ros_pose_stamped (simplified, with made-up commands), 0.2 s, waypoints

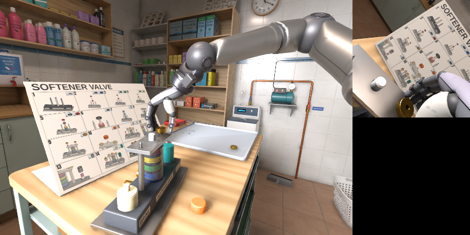R 489 -157 153, -1 0 -100, 99 17 -1, 36, tips 13 15 105, 18 63 105, 3 63 105, -11 63 102. Base. Camera 232 201 271, 50 -85 -19, -86 -51 3
pose: {position: {x: 0.4887, y: -0.1575, z: 0.1533}, orientation: {x: -0.646, y: -0.764, z: 0.002, w: 0.004}}
gripper: {position: 0.0357}
thumb: {thumb_x: 0.0128, thumb_y: 0.0148, thumb_z: 0.1049}
index: {index_x: 0.0177, index_y: 0.0629, index_z: 0.1055}
middle: {middle_x: 0.0029, middle_y: 0.0633, middle_z: 0.1051}
ring: {ring_x: -0.0105, ring_y: 0.0634, ring_z: 0.1022}
base: {forward: 0.0000, left: 0.0000, turn_left: 0.000}

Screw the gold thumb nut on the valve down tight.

pose: {position: {x: 0.4899, y: -0.1586, z: 0.1540}, orientation: {x: -0.422, y: -0.906, z: 0.001, w: -0.002}}
gripper: {position: 0.0344}
thumb: {thumb_x: 0.0129, thumb_y: 0.0149, thumb_z: 0.1050}
ring: {ring_x: -0.0105, ring_y: 0.0638, ring_z: 0.1021}
base: {forward: 0.0001, left: 0.0004, turn_left: 0.000}
